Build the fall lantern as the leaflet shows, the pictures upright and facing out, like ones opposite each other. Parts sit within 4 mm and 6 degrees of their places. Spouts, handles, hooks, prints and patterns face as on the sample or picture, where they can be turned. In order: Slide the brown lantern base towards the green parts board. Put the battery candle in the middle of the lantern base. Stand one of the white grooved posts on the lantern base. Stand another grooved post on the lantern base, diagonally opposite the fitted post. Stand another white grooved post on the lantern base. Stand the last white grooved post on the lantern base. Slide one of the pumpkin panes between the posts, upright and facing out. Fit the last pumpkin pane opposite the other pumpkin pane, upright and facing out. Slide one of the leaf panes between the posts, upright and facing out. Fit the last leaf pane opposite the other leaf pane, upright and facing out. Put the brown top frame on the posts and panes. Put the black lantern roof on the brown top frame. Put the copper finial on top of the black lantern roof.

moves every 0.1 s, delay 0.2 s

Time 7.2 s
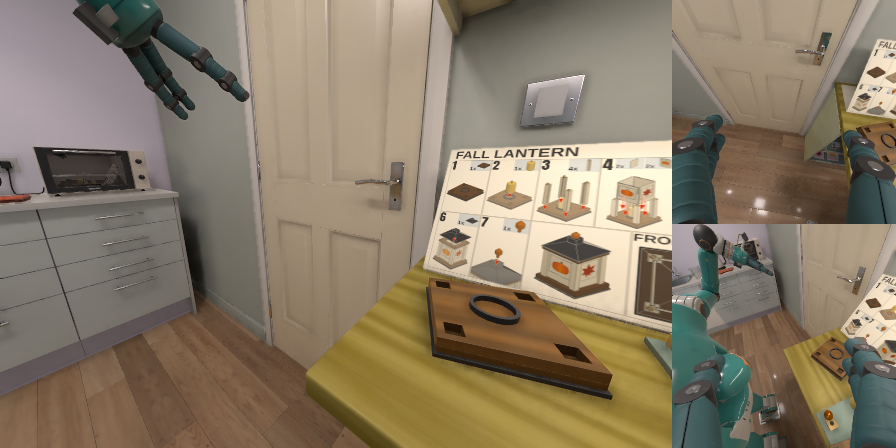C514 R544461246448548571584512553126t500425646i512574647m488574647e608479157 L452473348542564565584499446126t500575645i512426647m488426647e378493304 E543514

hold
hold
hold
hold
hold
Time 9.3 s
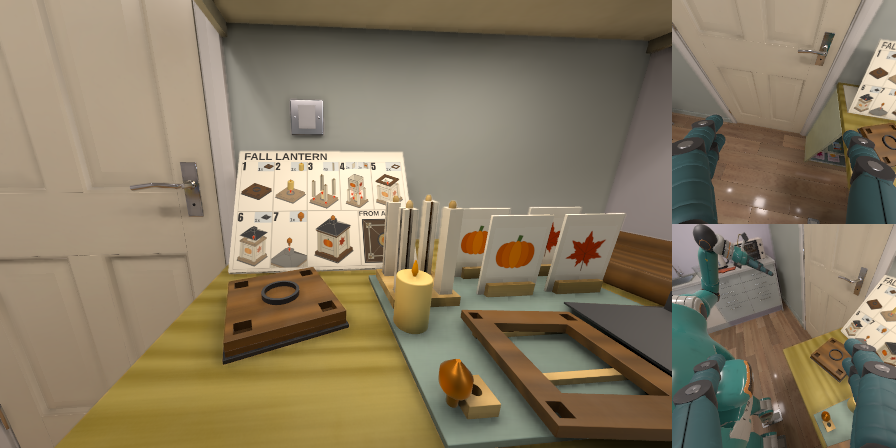C514 R520461272414548516525512596126t500425646i512574647m488574647e627479252 L383473283486564576598499518126t500575645i512426647m488426647e359493201 E500514

hold
R496504504496502500500t500501500i500499500m500499500
R491509508490504499500t500510500i500490500m500490500
R482516516482508498500t500512500i500488500m500488500
R474523523474513497500t500511500i500489500m500489500
R469529528468517496500t500508499i500490499m500490499
R466532531465519495500t500507500i500490500m500490500
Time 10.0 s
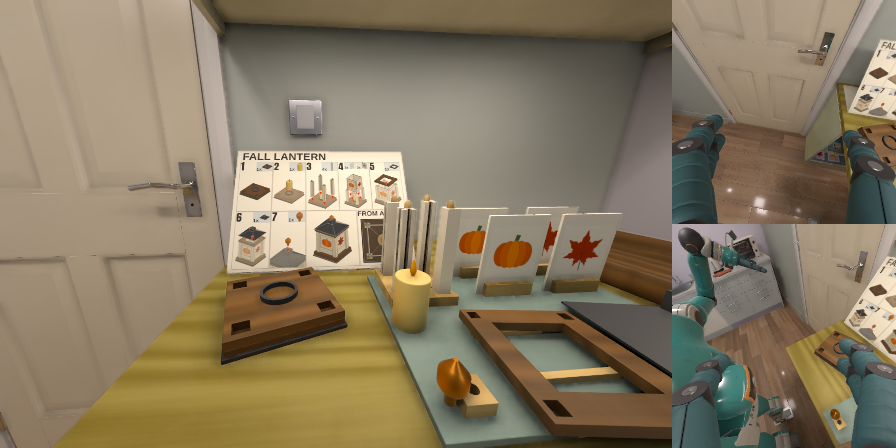C514 R515465276415551514531525592115t500433646i512565647m488565647e625477256 L383473283486564576598499518126t500575645i512426647m488426647e359493201 E500514

R465533532464521494500t500506500i500496500m500496500
R466534531465523493500t500506500i500496500m500496500
R466534530466524492500t500502501i500494500m500494500
R466533530467525492500t500498500i500498500m500498500
R467532530468526491500t500501500
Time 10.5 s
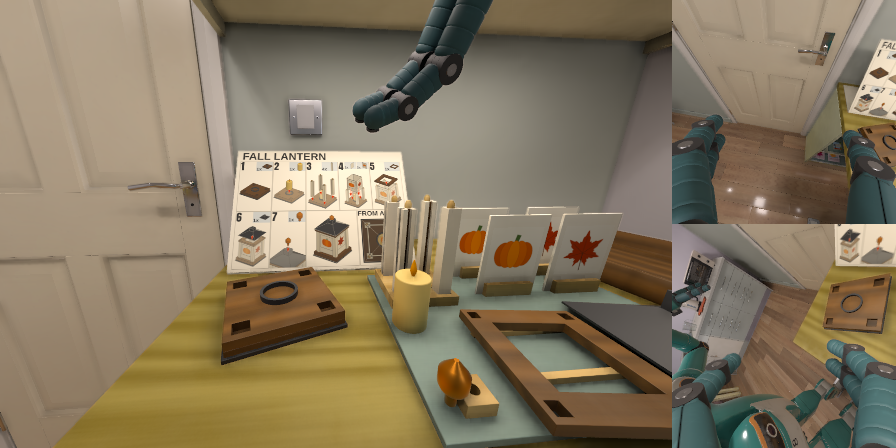C514 R498482292424565505560567544094t500444646i512555647m488555647e609474274 L383473283486564576598499518126t500575645i512426647m488426647e359493201 E500514

R468532530468527490500t500511500i500492500m500492500
R469533529470527489500t500503500i500501500m500501500
R470535527471528489500
R473536524472529488500t500496499
R475537522473530488500
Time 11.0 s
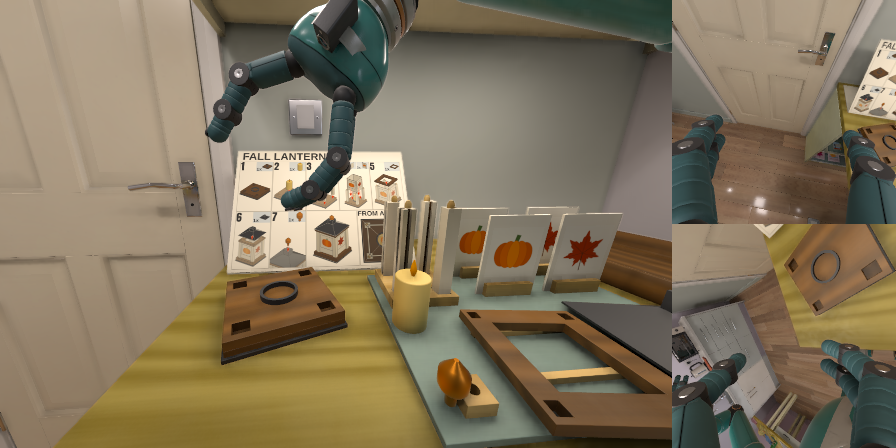C514 R483499306435576496574562476083t500449646i512549647m488549647e586474287 L383473283486564576598499518126t500575645i512426647m488426647e359493201 E500514

R479539519474530487500
R483541515476530486500
R486541512479527487500
R489538510484522489500
R494528506491514493500
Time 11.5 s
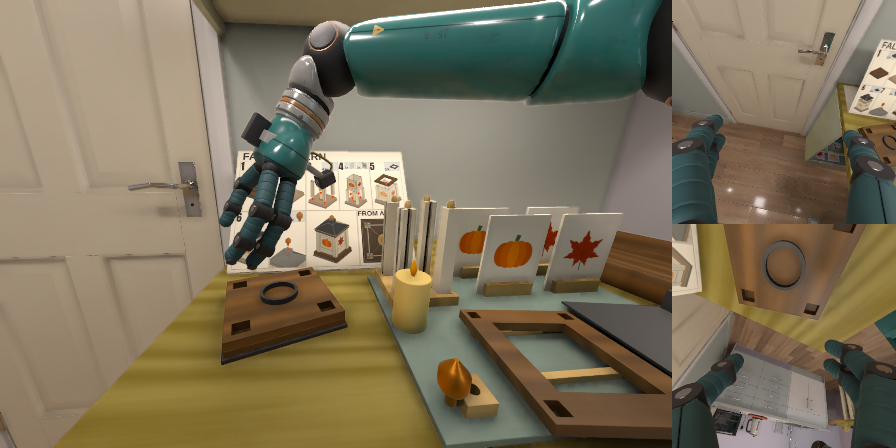C514 R470522319450585485549513414089t500446645i512552647m488552647e563477292 L383473283486564576598499518126t500575645i512426647m488426647e359493201 E500514

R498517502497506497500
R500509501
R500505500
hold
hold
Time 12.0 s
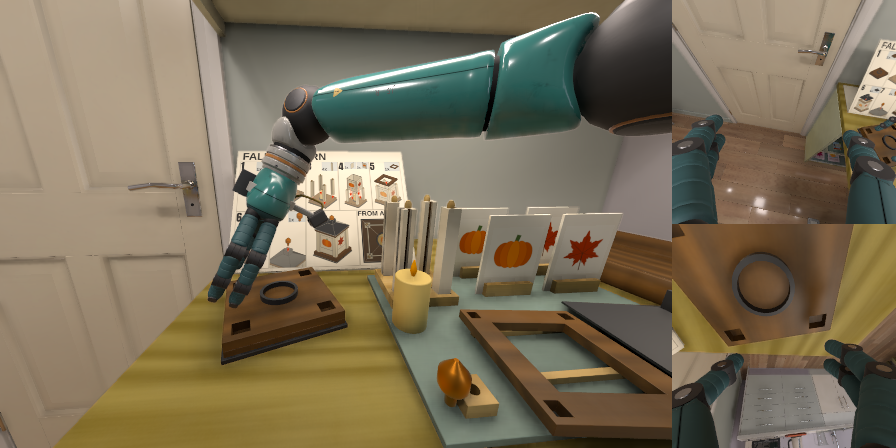C514 R467536322456588481528494404089t500446645i512552647m488552647e554482292 L383473283486564576598499518126t500575645i512426647m488426647e359493201 E500514

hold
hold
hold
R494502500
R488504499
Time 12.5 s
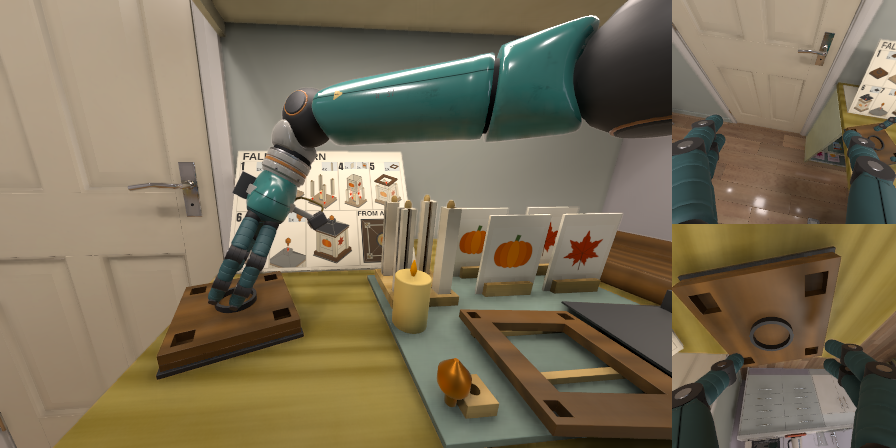C514 R467536322456588481528494404089t500446645i512552647m488552647e554482291 L383473283486564576598499518126t500575645i512426647m488426647e359493201 E500514

R486505499500499500500
R488505499
R492504499
R496502500
R498500500
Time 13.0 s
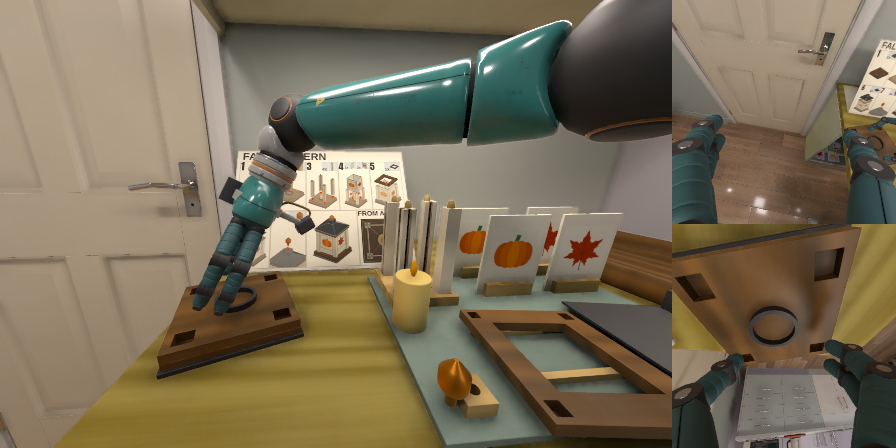C514 R461538321456588481529494405089t500446645i512552647m488552647e549483291 L383473283486564576598499518126t500575645i512426647m488426647e359493201 E500514

hold
hold
hold
hold
R493500498
R486500496
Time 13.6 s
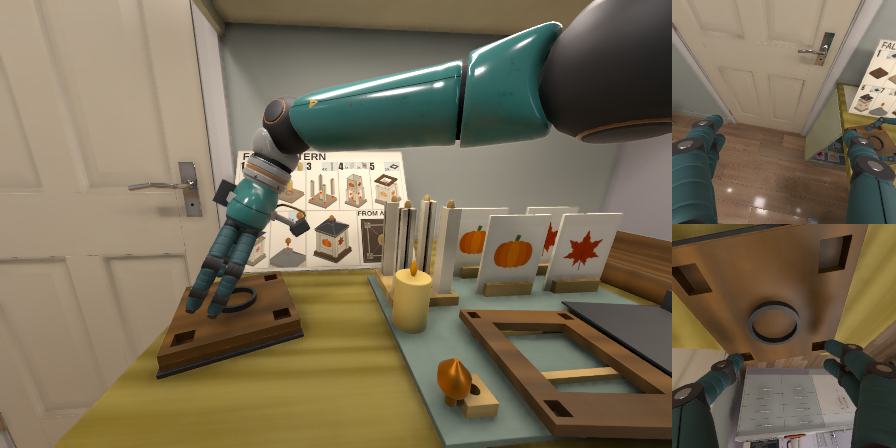C514 R460539321456588481529494405089t500446645i512552647m488552647e547483291 L383473283486564576598499518126t500575645i512426647m488426647e359493201 E500514

R482500495
R484500495
R489500497
R495500499
R498500499
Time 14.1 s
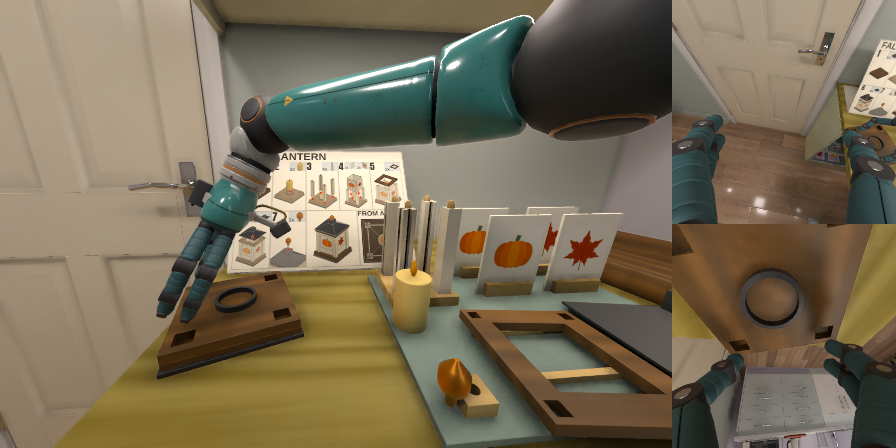C514 R453539319456588481529494405089t500446645i512552647m488552647e541483290 L383473283486564576598499518126t500575645i512426647m488426647e359493201 E500514

hold
hold
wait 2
R500505501
R499510501
R499513500
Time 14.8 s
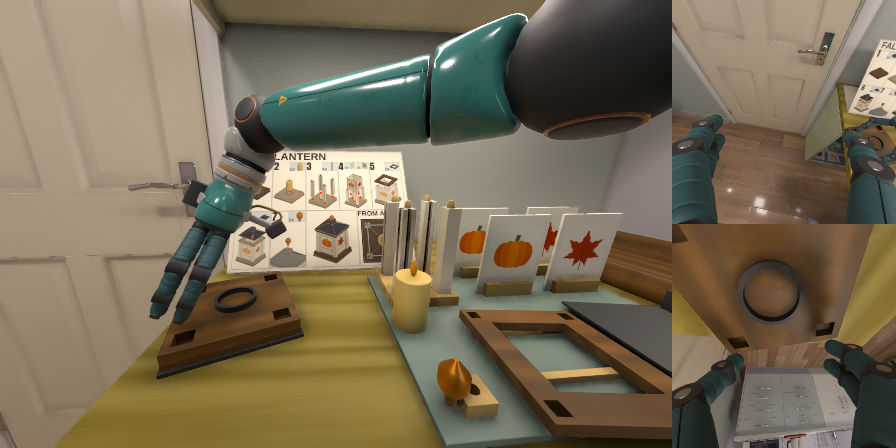C514 R452539319456588481529494405089t500446645i512552647m488552647e540483289 L383473283486564576598499518126t500575645i512426647m488426647e359493201 E500514

R500513500
R500512500
R500509500
R501505500500501500500
R502502499500503500500
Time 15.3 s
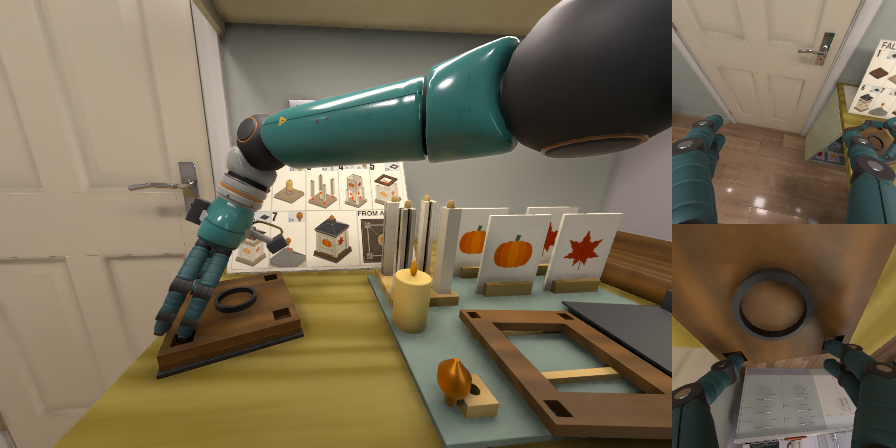C514 R452545319456588481529494405089t500446645i512552647m488552647e539486289 L383473283486564576598499518126t500575645i512426647m488426647e359493201 E500514

R505501499500505500500
R508501498499507500500
R511501498499510499500
R513501497500513499500t500502501
R516501495500516499500t500503501
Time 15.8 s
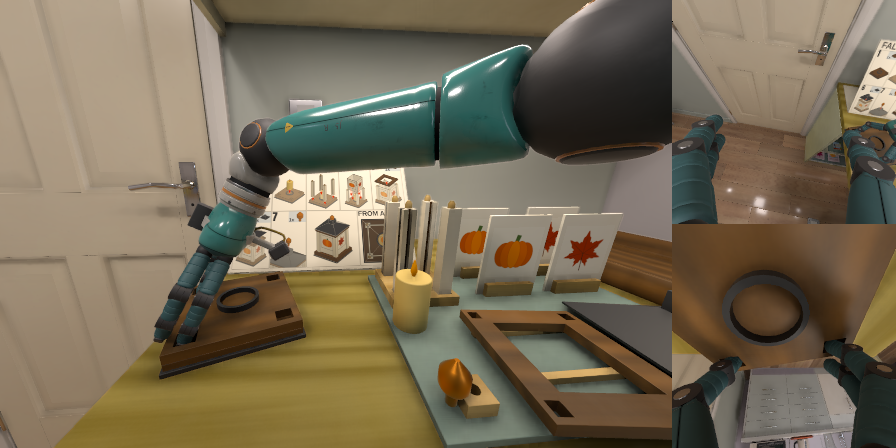C514 R453546319454587484524494403091t500445645i512552647m488552647e543487289 L382474283486564576598499518126t500575645i512426647m488426647e359493201 E500514

R518501493499518500500
R519502492499520500500t500505500e532500502
R520502492499521500500
R519502492499521499500t500505500
R518501492499520499500t500505500i500501499
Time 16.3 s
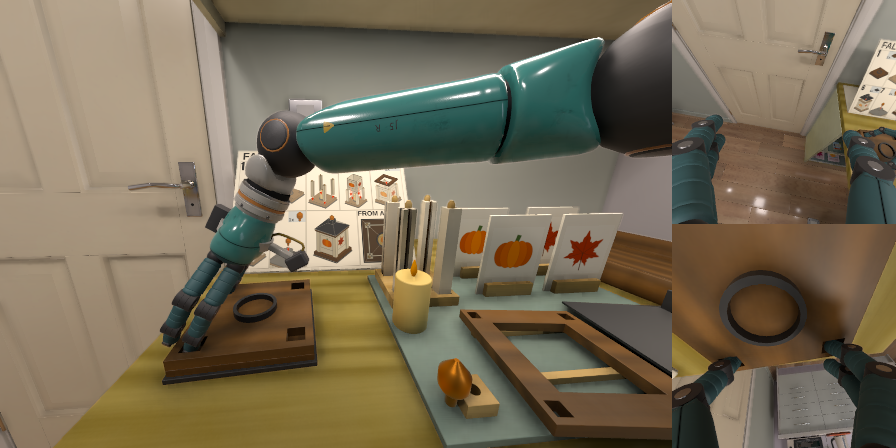C514 R460546316451587497496495400091t500444646i512552647m488552647e558485291 L383473283486564576598499518126t500575645i512426647m488426647e359493201 E500514

R516501493499518500500
R514502494499515500500t500505500
R511501495499512500500
R509501496499510500500
R507501497499508500500i500499501
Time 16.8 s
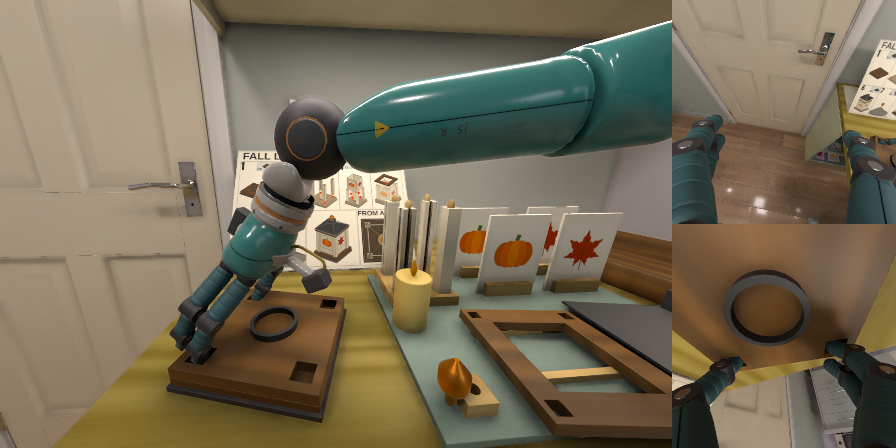C514 R468546313453587512466495406089t500446645i512554646m488552647e568483291 L383473283486564576598499518126t500575645i512426647m488426647e359493201 E500514

hold
R503500499499503500500t500502501i500498501
R502497499
R501492499
R500488499t500501500
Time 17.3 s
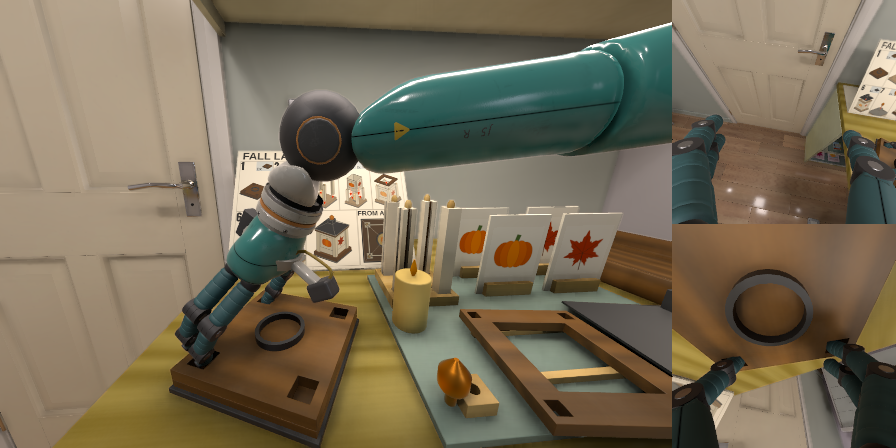C514 R471545312454587516457494410088t500448645i512553647m488552647e571483290 L383473283486564576598499518126t500575645i512426647m488426647e359493201 E500514

R500486499
R500488500t500498500
R500492500
R500496500t500498500
hold
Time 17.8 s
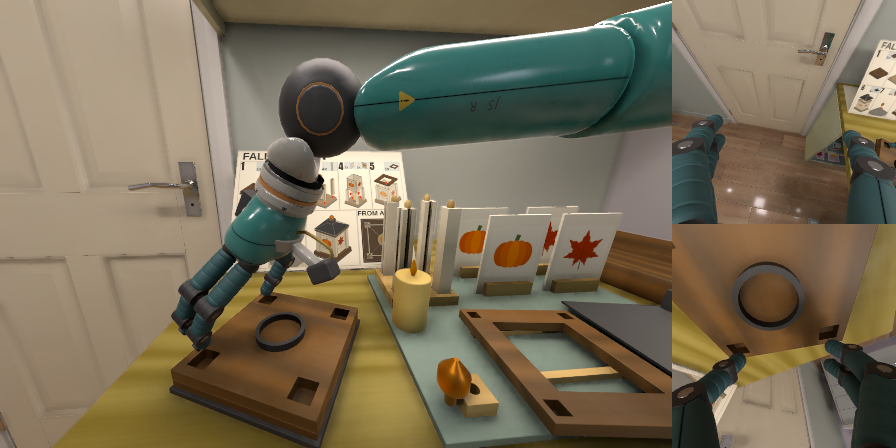C514 R471540311454587517456494410087t500449646i512552647m488552647e571480291 L383473283486564576598499518126t500575645i512426647m488426647e359493201 E500514

hold
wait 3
R504497500500501499500t500508500i500492500m500492500
R511492499t500503500i500498500m500498500
R521484498500503500500t500513499i500491500m500491500
R531478498500505499500t500501500i500496500m500496500
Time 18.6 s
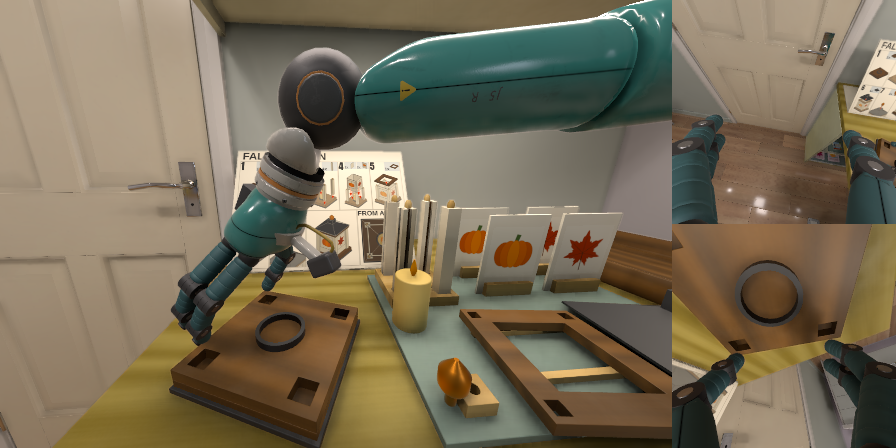C514 R472538311455588517455494411086t500448646i512551647m488551647e572479291 L383473283486564576598499518126t500575645i512426647m488426647e359493201 E500514

R540472498501506499500i500496500e535477491
R545469497501508499500t500498500i500497500m500497500e540474487
R549471498501510498500t500501500
R550475500501512498500t500503500
R551481503501514499500t500503500i500497500m500497500
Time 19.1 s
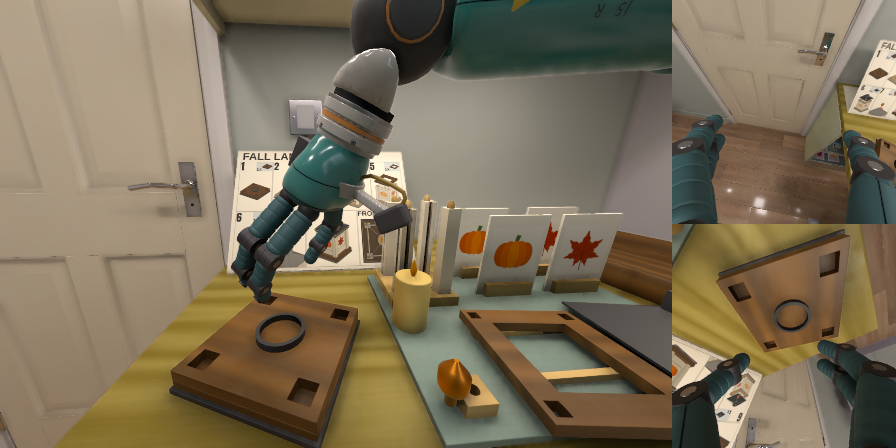C514 R490526310458588522447496415074t500453646i512544647m488544647e588470286 L382473283486564576598499518126t500575645i512426647m488426647e359493201 E500514

R551489506501514499500t500514499i500488499m500489499
R548501511501510499500t500503500i500498500m500498500e533493476
R541510514501506499500t500499500i500502500m500502500
R529518512501504499500
R518521509
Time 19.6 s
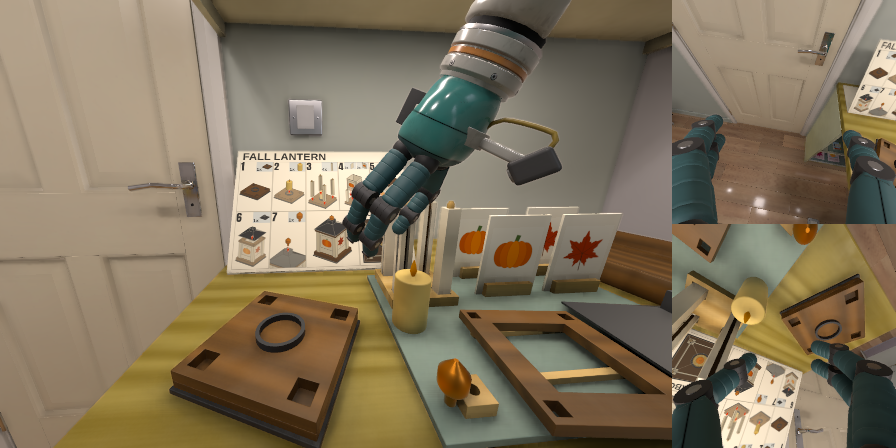C514 R517518312466588533429499430057t500463646i512536646m488537647e609463274 L383473283486564576598499518126t500575645i512426647m488426647e359493201 E500514

R509518505500501500500
R503512501
R500507500
hold
R499501500
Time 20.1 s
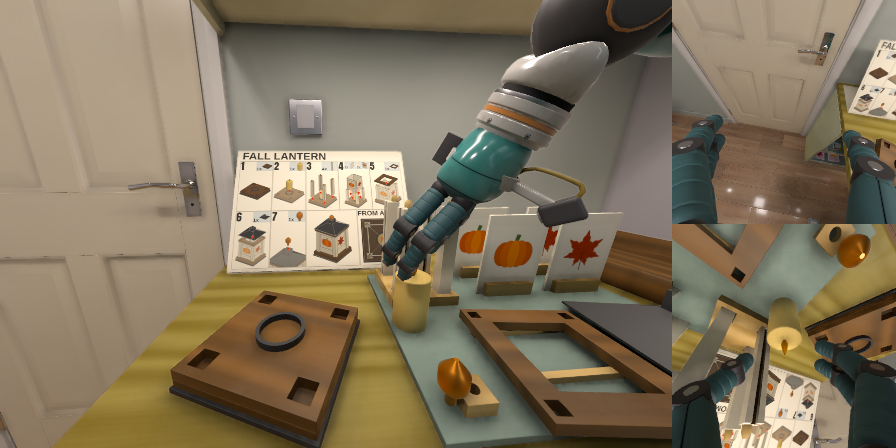C514 R527526316468588535426500432067t500457646i512541647m488542647e614467269 L383473283486564576598499518126t500575645i512426647m488426647e359493201 E500514

hold
hold
hold
hold
R501506500t500505500i500495500m500495500
R501513500
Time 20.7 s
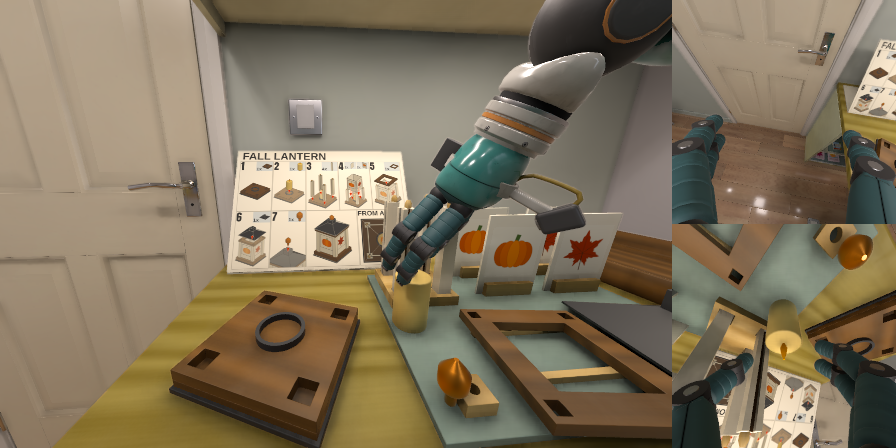C514 R526528316468588535426500432067t500457646i512542647m488542647e614467269 L383473283486564576598499518126t500575645i512426647m488426647e359493201 E500514

R501518500i500495500
R501519500t500505500i500495500m500495500
R500518500t500505500i500495500m500495500
R500514500t500505500i500495500m500495500
R500508500t500505500i500495500m500495500e499501501
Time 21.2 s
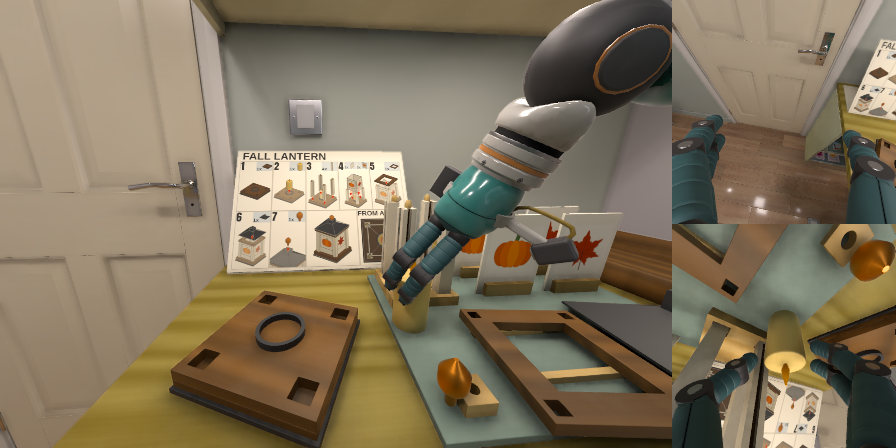C514 R527535316468588535426500432056t500463646i512536647m488536647e614471269 L383473283486564576598499518126t500575645i512426647m488426647e359493201 E500514

Rt500506500i500495500m500495500
Rt500506500i500495500m500495500
Rt500506500i500495500m500494500
Rt500503500i500494500m500494500
Rt500504499i500497499m500497499
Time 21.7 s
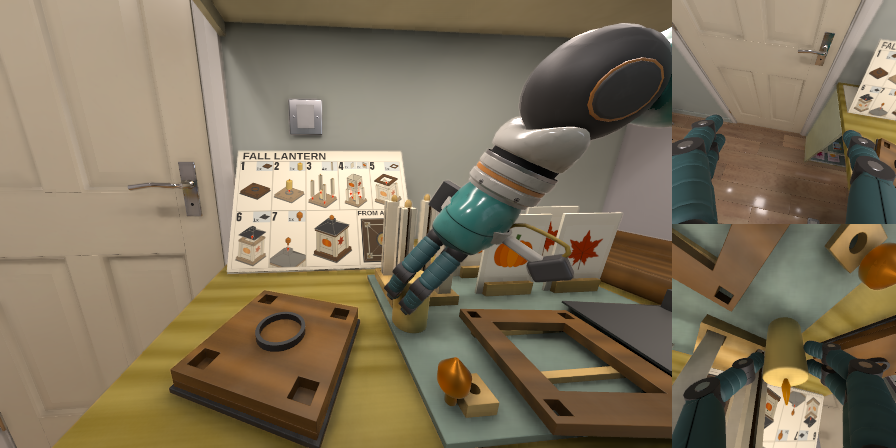C514 R527538315468588535426500432041t500471646i512529647m488529647e614473270 L383473283486564576598499518126t500575645i512426647m488426647e359493201 E500514

Rt500510497i500494498m500494498
Rt500516495i500490497m500490497
Rt500517494i500488497m500488497
R500499500t500517495m500487497
R500498500t500516495
R500494500i500487497
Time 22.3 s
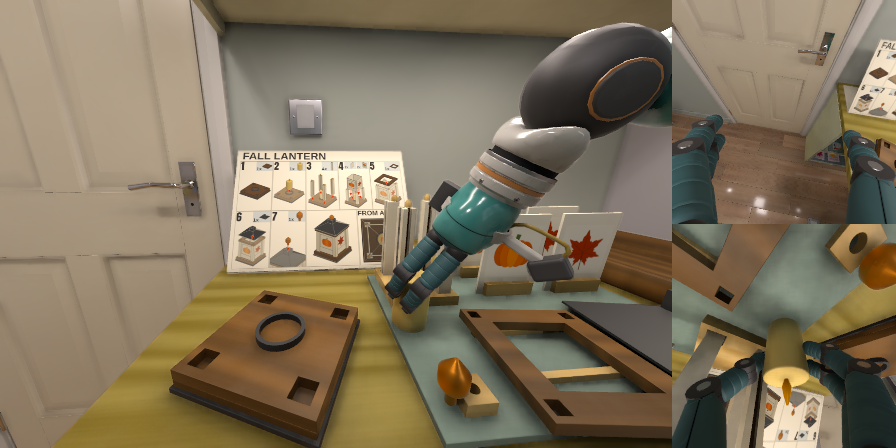C514 R527538315468588535426500432038t500473645i512528647m488528647e614473270 L383473283486564576598499518126t500575645i512426647m488426647e359493201 E500514

R499488499
R492479497500498500500
R484472494500494500500
R470469490500489500500
R458471488500485500500e475486519
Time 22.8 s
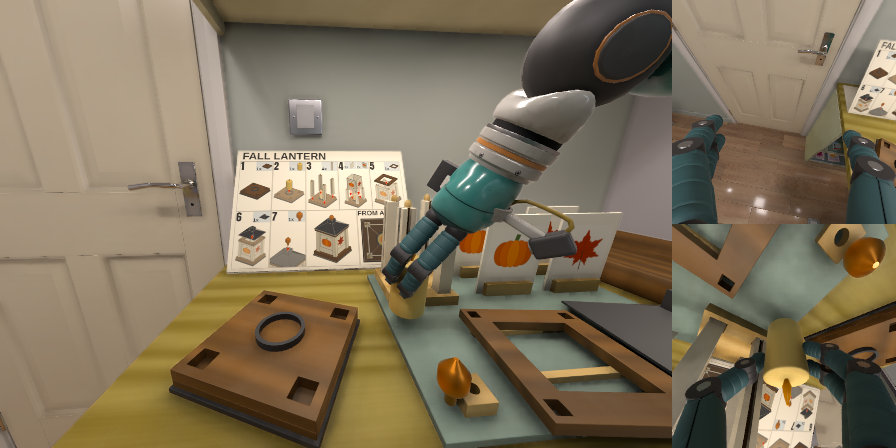C514 R524531315467588534428500431038t500473645i512527647m488528647e614470270 L383473283486564576598499518126t500575645i512426647m488426647e359493201 E500514

R451478488500482500500
R447485489500480500500
R449497490500480500500
R454506492500482500500
R465515494500487500500
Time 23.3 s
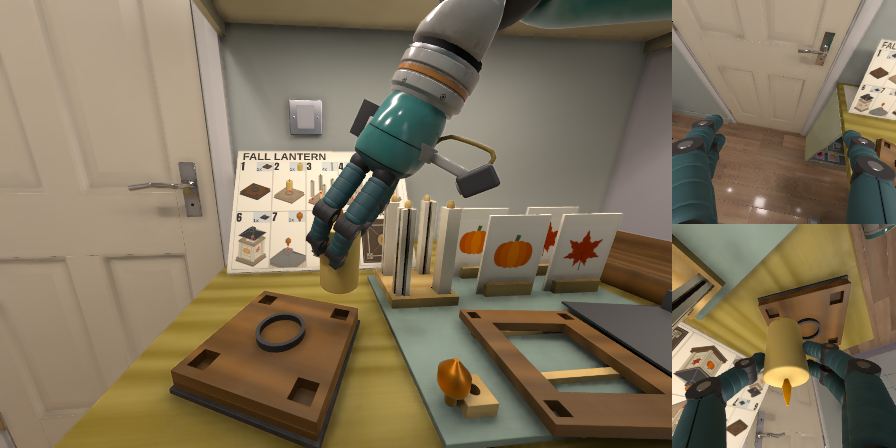C514 R500520309458588523453500412038t500473645i512527647m488528647e600465280 L383474283486564576598499518126t500575645i512426647m488426647e359493201 E500514

R476519496500492500500e480510508
R488517498500496501500
R496511499
R500507499
R500503500
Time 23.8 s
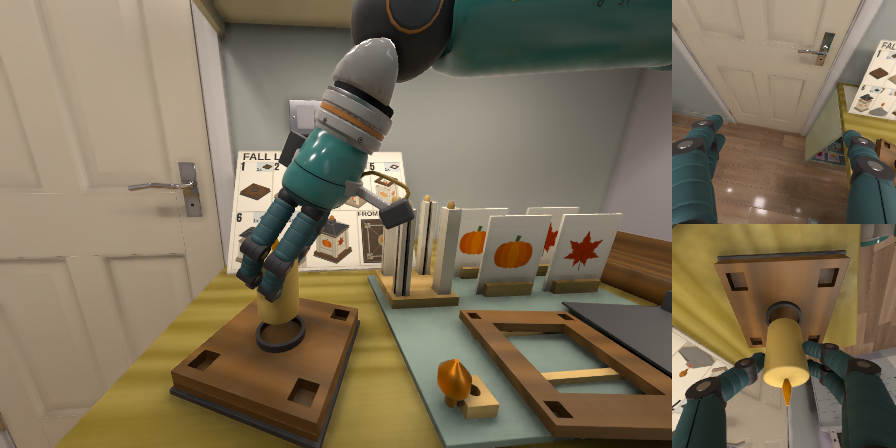C514 R486528307454588515469500405038t500473645i512527647m488528647e586471287 L383474283486564576598499518126t500575645i512426647m488426647e359493201 E500514

hold
hold
R501500500
hold
hold
hold
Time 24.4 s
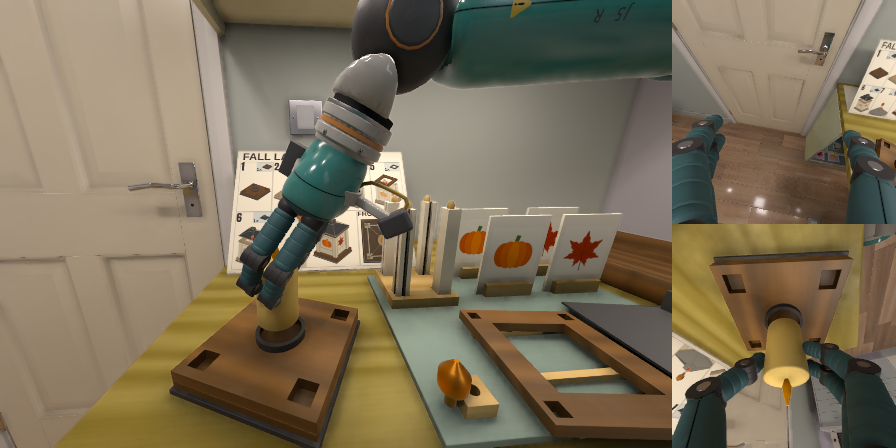C514 R486529307454588515469500405038t500473645i512527647m488528647e586472287 L383474283486564576598499518126t500575645i512426647m488426647e359493201 E500514

hold
R500503501499500498500
R499507501498500497500
R499508500
R500507500499500499500
R500507500
R500507500
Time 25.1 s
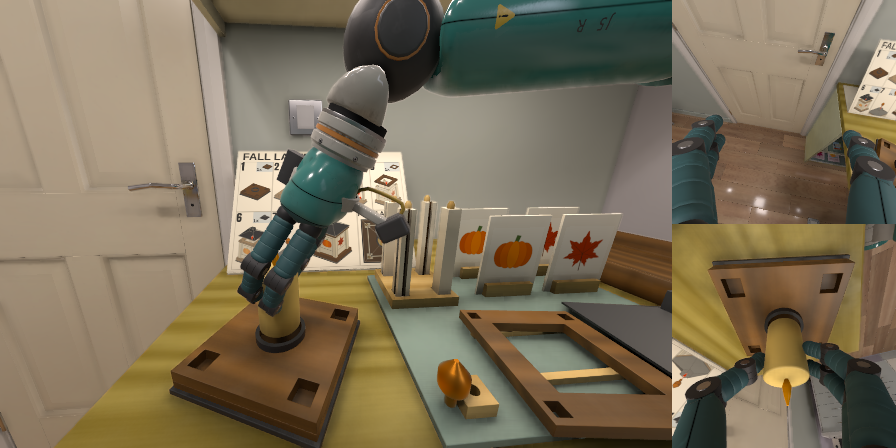C514 R486531307456589513469499405038t500473645i512527647m488528647e584473288 L383474283486564576598499518126t500575645i512426647m488426647e359493201 E500514

R500505500
R500502500
R500501500
hold
hold
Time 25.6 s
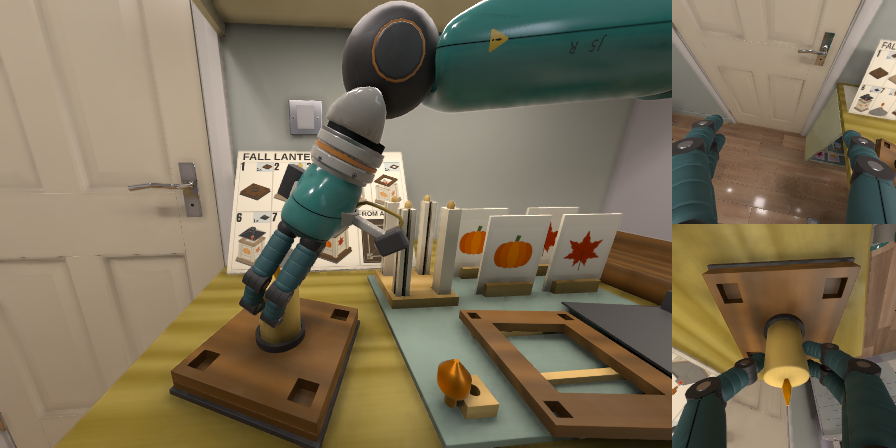C514 R486534307457589513469498405038t500473645i512527647m488528647e584474288 L383474283486564576598499518126t500575645i512426647m488426647e359493201 E500514

hold
hold
Rt500508498i500494498m500493498
Rt500501500i500499500m500499500
Rt500498500i500502500m500502500
Rt500497500i500503500m500503500
Rt500496500i500504500m500504500
Rt500493500i500506500m500506500
Rm500504500
Rt500496500
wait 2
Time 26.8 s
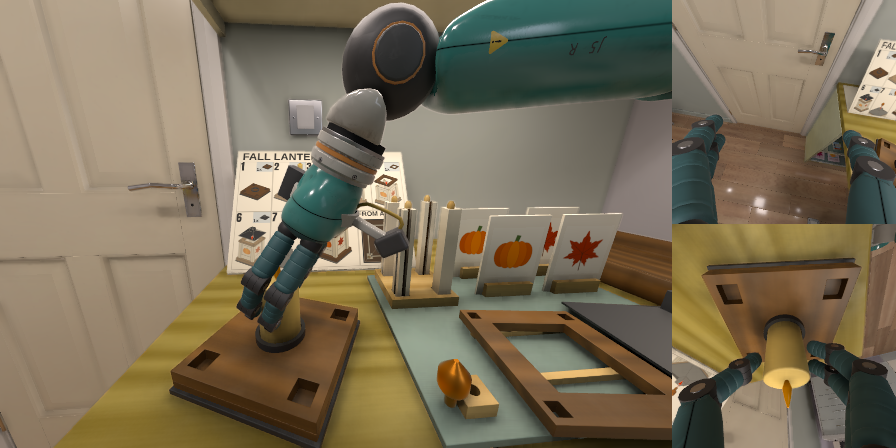C514 R486534307457589513469498405052t500465645i512534647m488534647e584475288 L383474283486564576598499518126t500575645i512426647m488426647e359493201 E500514

R500496500
R500490500
R500482500
R501475501
R507468505500499500500
R515463513500497501500
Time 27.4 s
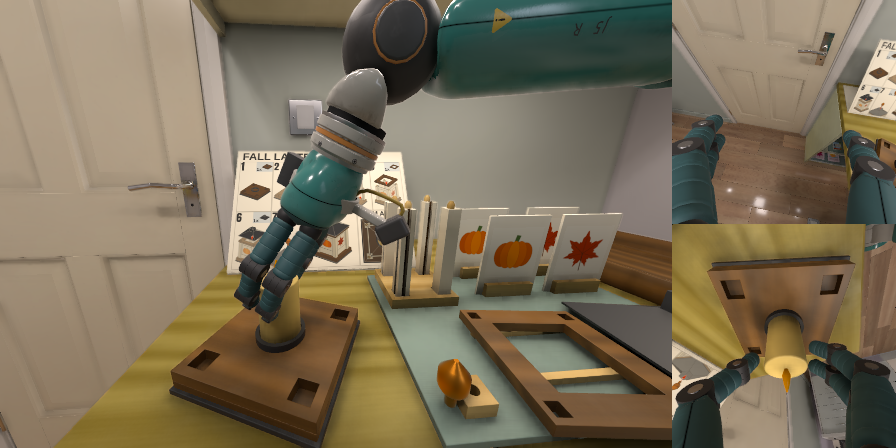C514 R486530307457589513469499405054t500464645i512535647m488535647e584472288 L383474283486564576598499518126t500575645i512426647m488426647e359493201 E500514

R524462522500496502500
R531463529500496502500
R536466533500494503500
R537470536500492504500
R538476538500490505500
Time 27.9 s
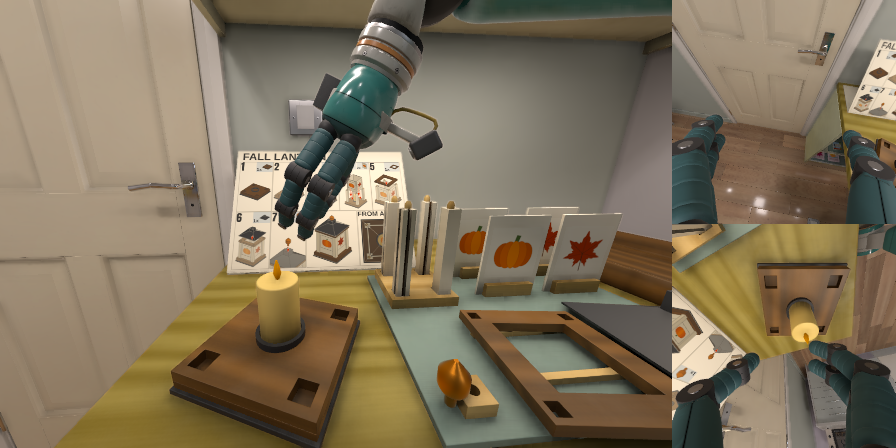C514 R496511316455588511474499404054t500464645i512535647m488535647e592464284 L383474283486564576598499518126t500575645i512426647m488426647e359493201 E500514

R539480540501488507500
R538488540501486508500
R535497537502487508500
R528507530502489507500
R520516522502491506500
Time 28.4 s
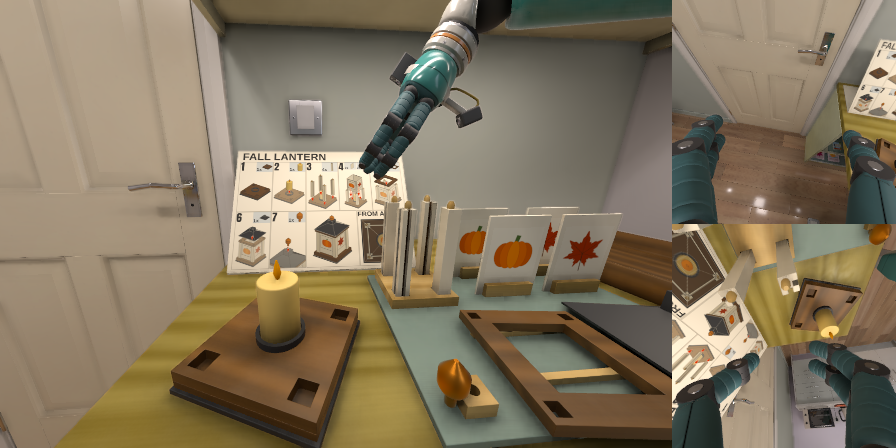C514 R517499336444583502493497400054t500464645i512535647m488535647e598466281 L383474283486564576598499518126t500575645i512426647m488426647e359493201 E500514

R512519514502494504500
R505515506
R501509501
R500506500
hold
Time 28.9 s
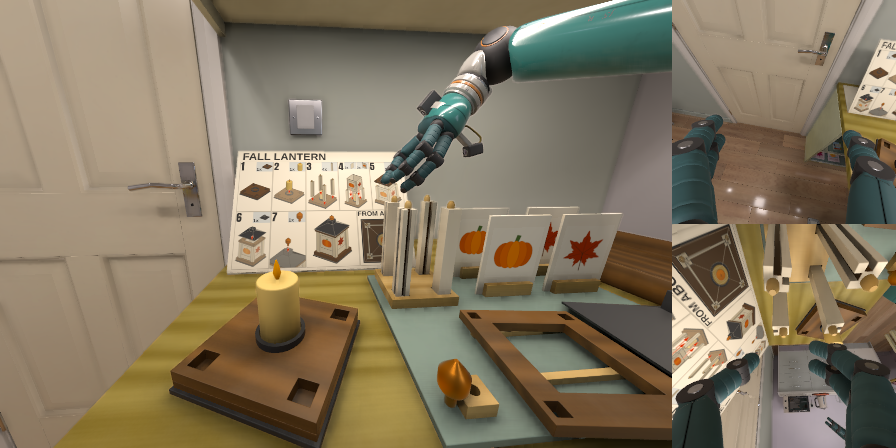C514 R527506346437577496507500400054t500464645i512535647m488535647e595472283 L383474283486564576598499518126t500575645i512426647m488426647e359493201 E500514

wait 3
R500500500
hold
hold
R501504501t500505500i500495500m500495500
R501509501
R501514501500501500500t500505500i500495500m500495500
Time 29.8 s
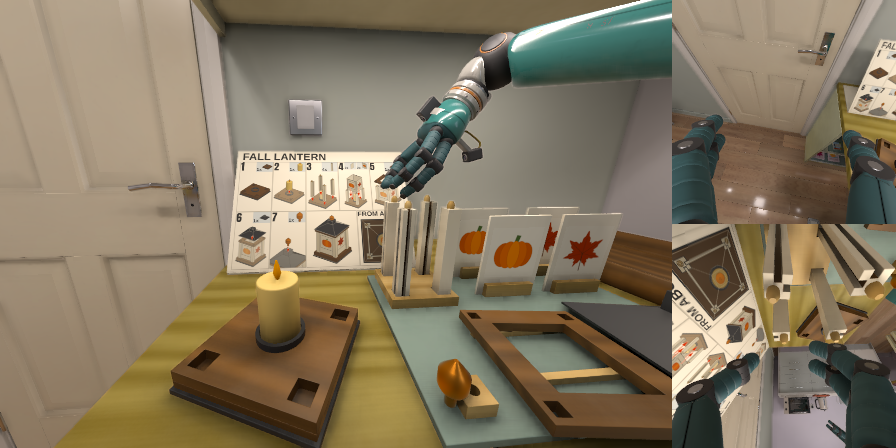C514 R527507346437578496507500400054t500464645i512535647m488535647e595473283 L383474283486564576598499518126t500575645i512426647m488426647e359493201 E500514

R501517501t500505500i500495500m500495500
R502518501t500505500i500495500m500495500
R501517501t500505500i500495500m500495500
R500514501t500505500i500495500m500495500
R500510500t500505500i500495500m500495500
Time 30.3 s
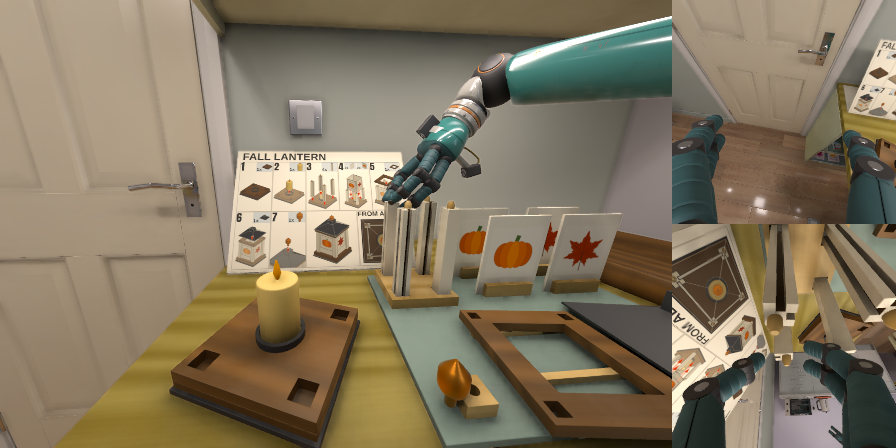C514 R527514347437578496506500400040t500471645i512528647m488528647e596476282 L383474283486564576598499518126t500575645i512426647m488426647e359493201 E500514

R500505500t500505500i500495500m500495500
R500502500t500505500i500495500m500495500
Rt500505500i500495500m500495500
Rt500505500i500495500m500495500
Rt500505500i500495500m500495500
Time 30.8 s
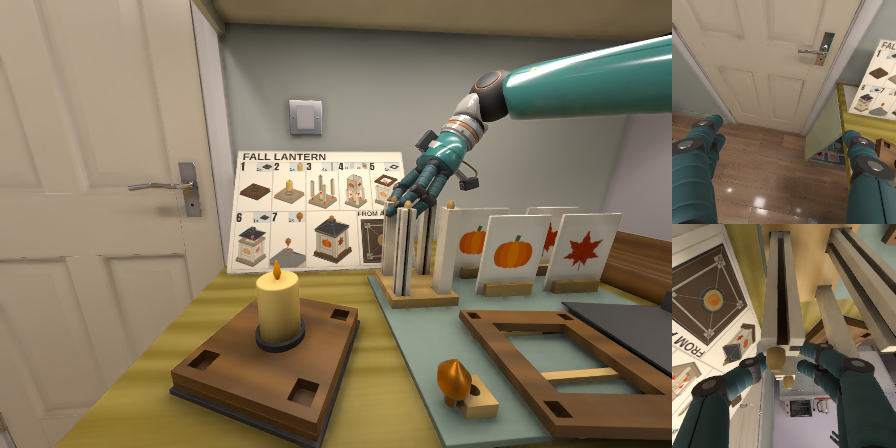C514 R527519347437578496506500400026t500478645i512521647m488521647e596479282 L383474283486564576598499518126t500575645i512426647m488426647e359493201 E500514

Rt500505500i500495500m500495500
Rt500501500i500499500m500499500
Rt500505498i500496498m500496498
Rt500510496i500492497m500492497
Rt500513494i500490496m500490496
hold
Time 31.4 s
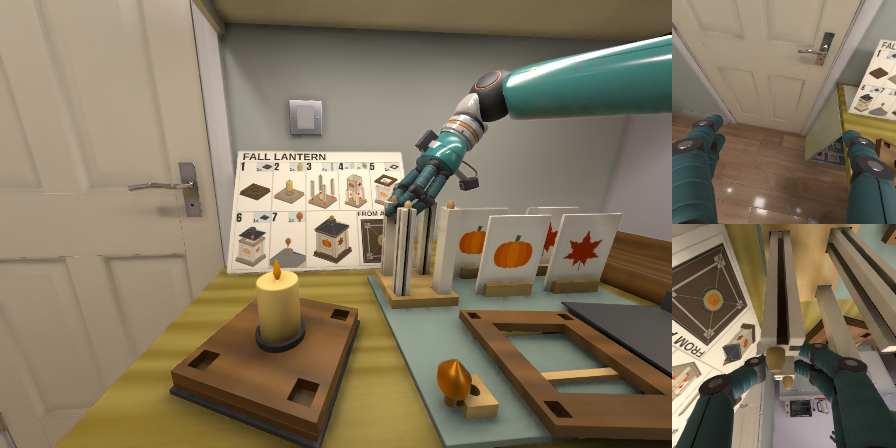C514 R527519347437578496506500400017t500483646i512517647m488517647e596479282 L383474283486564576598499518126t500575645i512426647m488426647e359493201 E500514

Rt500513495i500489497m500490497
R500498500i500489496
R500494500
R500488500
R500482500
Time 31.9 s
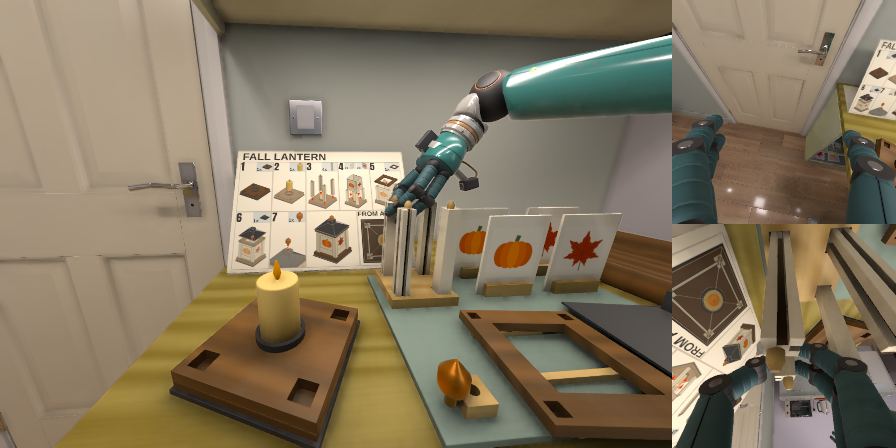C514 R527519347437578496506500400015t500484645i512517647m488516647e596479282 L383474283486564576598499518126t500575645i512426647m488426647e359493201 E500514

R499477499
R495474494500501500500
R488472488499503500500
R479472480499505500500
R473476472499506500500
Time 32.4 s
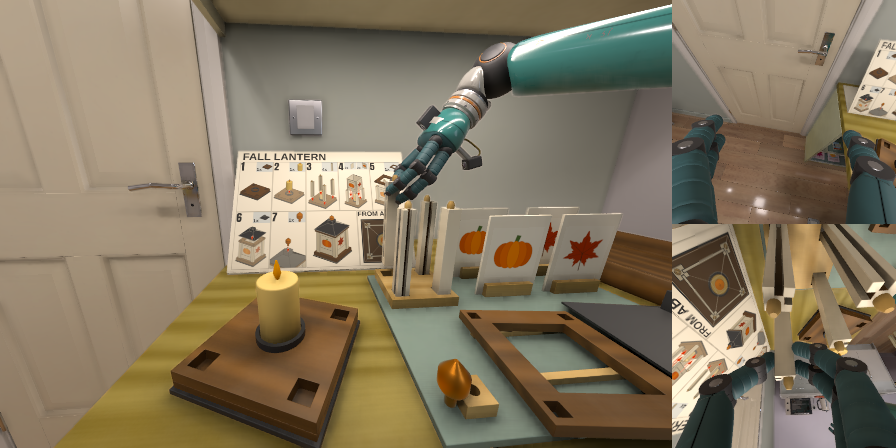C514 R526509346437578497505500400015t500484645i512516646m488516647e596474282 L383474283486564576598499518126t500575645i512426647m488426647e359493201 E500514

R471483461500507500500e516487491
R473489453500507500500e519487488
R476495448499507500500
R478498446499507501500
R479504445499507501500
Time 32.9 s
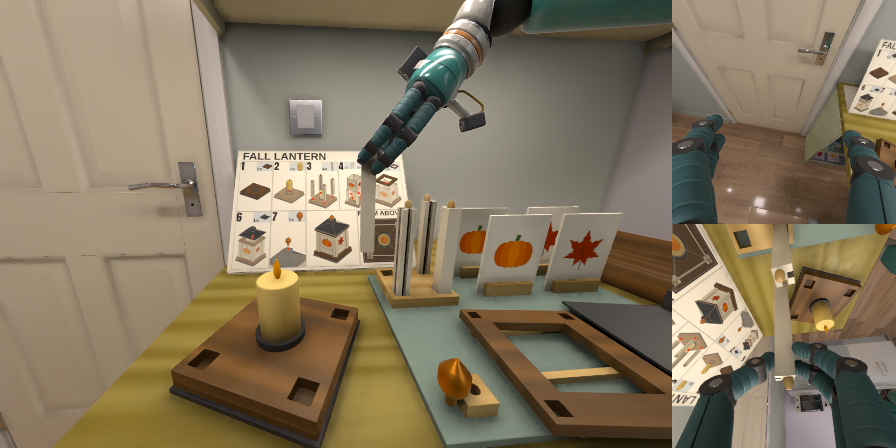C514 R512497329437578504494500400015t500484645i512516646m488516647e603466278 L383474283486564576598499518126t500575645i512426647m488426647e359493201 E500514

R479507446499507500500
R479513449499508500500
R480519453499509500500
R484523464499508501500
R489524477499506501500
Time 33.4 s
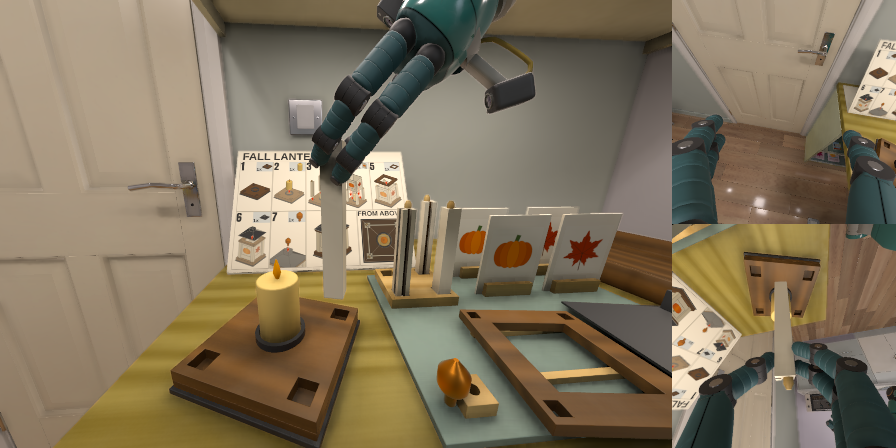C514 R501499303438577511481499402015t500484645i512516646m488516647e608462274 L383473283486564576598499518126t500575645i512426647m488426647e359493201 E500514

R494520489
R498513497
R500507500
R500504500
hold
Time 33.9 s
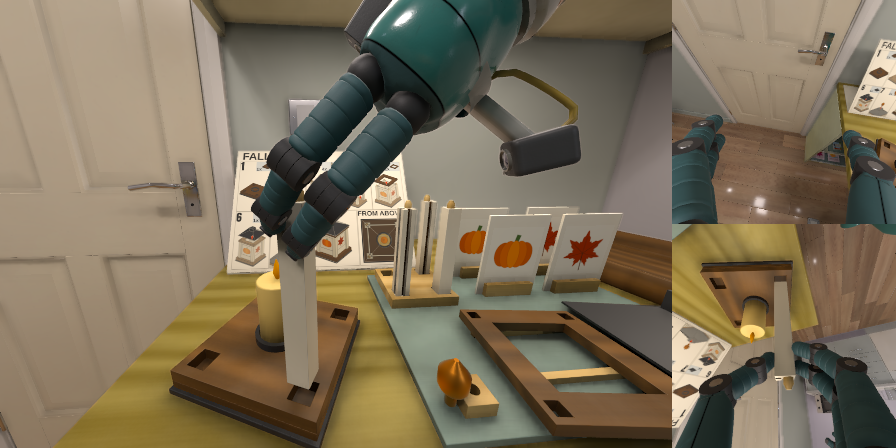C514 R494510289438577517472498404015t500484645i512516646m488516647e605466277 L383473283486564576598499518126t500575645i512426647m488426647e359493201 E500514

hold
hold
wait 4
R501503501500499500500
R501505501
R500506500500499500500
